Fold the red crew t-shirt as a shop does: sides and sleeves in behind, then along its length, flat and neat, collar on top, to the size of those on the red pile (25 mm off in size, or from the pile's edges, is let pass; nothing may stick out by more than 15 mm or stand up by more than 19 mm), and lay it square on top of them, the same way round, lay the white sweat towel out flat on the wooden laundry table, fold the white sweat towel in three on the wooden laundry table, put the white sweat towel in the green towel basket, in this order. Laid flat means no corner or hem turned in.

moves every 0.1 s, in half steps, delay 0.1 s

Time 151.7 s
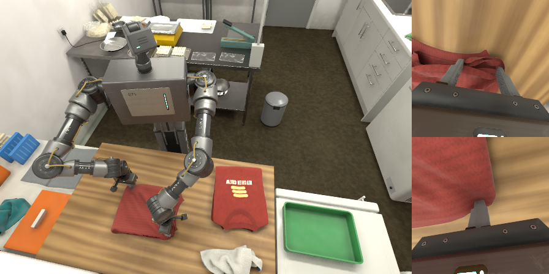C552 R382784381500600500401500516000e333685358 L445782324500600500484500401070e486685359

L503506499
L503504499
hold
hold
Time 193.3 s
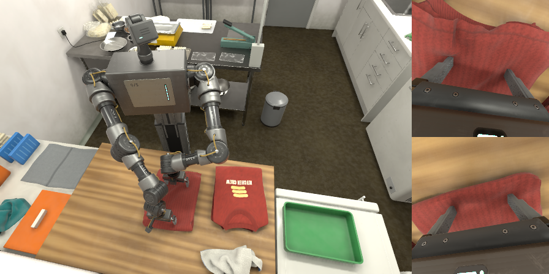C552 R435784332500600499401500516110e405687381 L448784383500600500599500484110e506700381

B489500500
B488500500
B488500500
B488500500
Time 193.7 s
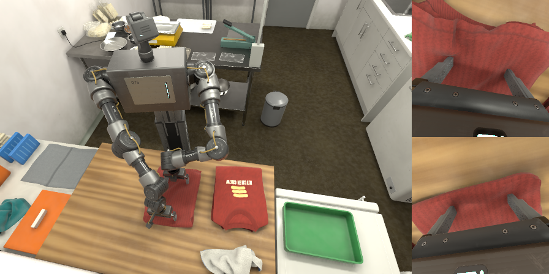C552 R435784337500600499401500516110e405687386 L448784388500600500599500484110e506700386

B489500500
B489500500
B489500500
B489500500
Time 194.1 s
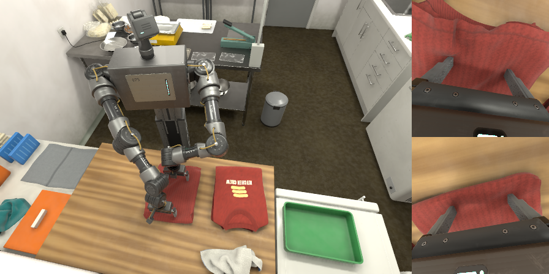C552 R435784342500600499401500516110e405687391 L448784393500600500599500484110e505700391

B490500500
B490500500
B490500500
B490500500
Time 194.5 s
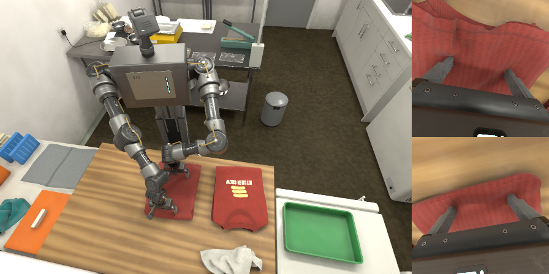C552 R435784346500600499401500516110e405687395 L448784397500600500599500484110e505700395

B491500500
B491500500
B491500500
B492500500
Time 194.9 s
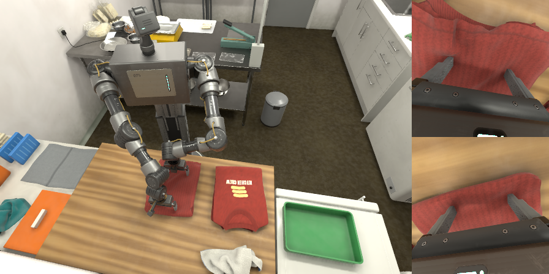C552 R434784350500600499401500516110e405687399 L448784401500600500599500484110e505700399

B493500500
B494500500
B494500500
B494500500
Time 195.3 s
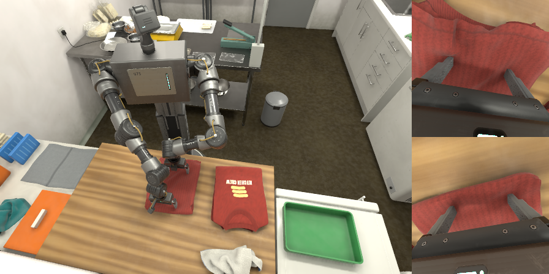C552 R434784353500600499401500516110e405687402 L448784404500600500599500484110e505700402

B495500500
B496500500
B496500500
hold
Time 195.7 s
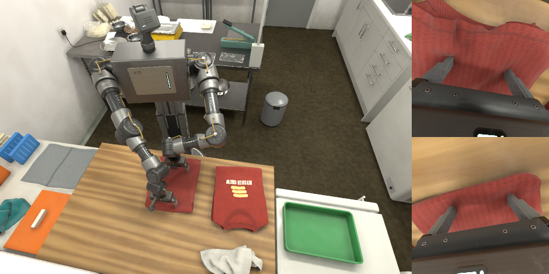C552 R434784355500600499401500516110e404687404 L448784406500600500599500484110e505700404

B498500500
B498500501
hold
hold
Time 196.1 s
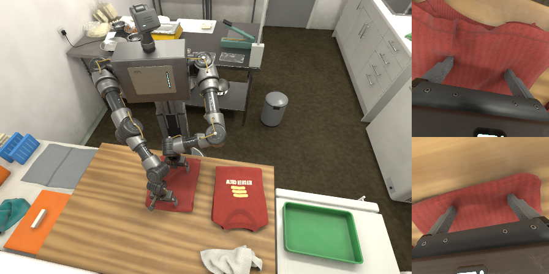C552 R434784356500600499401500516110e404687405 L448784407500600500599500484110e505700405

B499500500
B498500500
B497500500
B495500500
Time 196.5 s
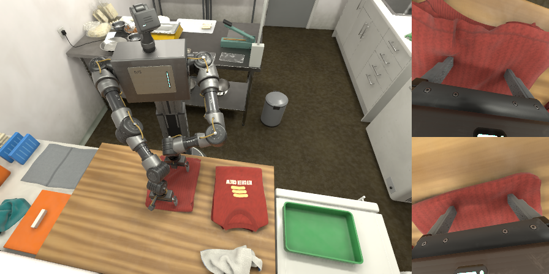C552 R434784356500600499401500516110e405687406 L448784407500600500599500484110e505700406

B493500500
B492500500
B492500500
B491500500
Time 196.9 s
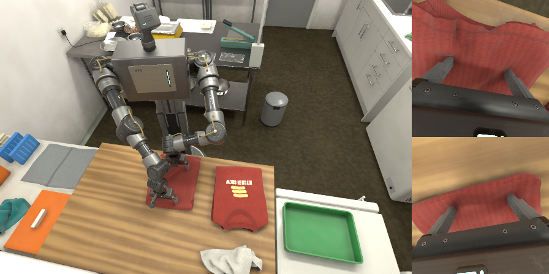C552 R434784359500600499401500516110e404687408 L448784410500600500599500484110e505700409

B490500500
B490500500
B490500500
B489500500
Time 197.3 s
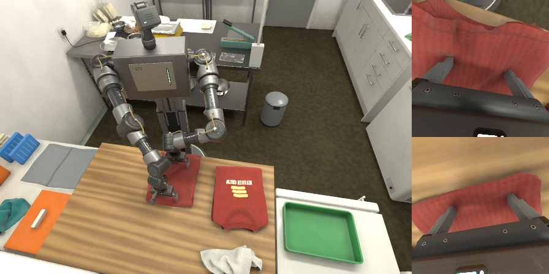C552 R434784363500600499401500516110e404687412 L447784414500600500599500484110e505700412

B489500500
B489500500
B490500500
B490500500
